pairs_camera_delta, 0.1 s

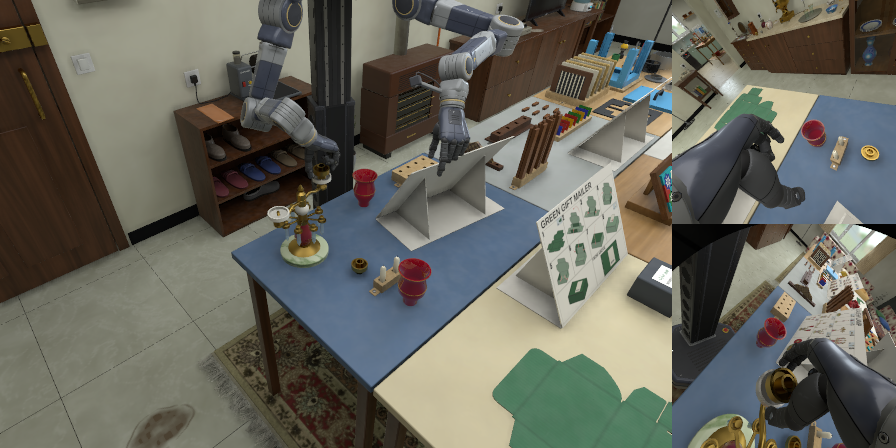R -45 -160 1278, 0 79 62, 75 -41 52, 60, tips 15 9 124, 24 85 126, 7 84 126, -10 41 66, -21 39 59. L 256 -158 1113, -17 78 60, -8 -62 78, 48, tips 15 -4 124, 15 -89 125, 6 -44 74, -10 -40 66, -21 -40 59. Base. Camera 917, 0 -78 -63

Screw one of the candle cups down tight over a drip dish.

R: position x=+1 y=+0 z=+0 rotation rx=+0.4 ry=-19.1 rz=-15.3 grip=-1 thumb thumb_x=+0 thumb_y=+0 thumb_z=+0 index index_x=+0 index_y=+0 index_z=+0 little little_x=+0 little_y=+0 little_z=+0 | L: position x=+1 y=+0 z=+0 grip=+1 thumb thumb_x=+0 thumb_y=+0 thumb_z=+0 index index_x=+0 index_y=-1 index_z=+0 middle middle_x=+0 middle_y=+0 middle_z=-1 ring ring_x=+0 ring_y=+0 ring_z=-1 little little_x=+0 little_y=+0 little_z=+0 | base forward=+0 left=+0 turn_left=+0.0
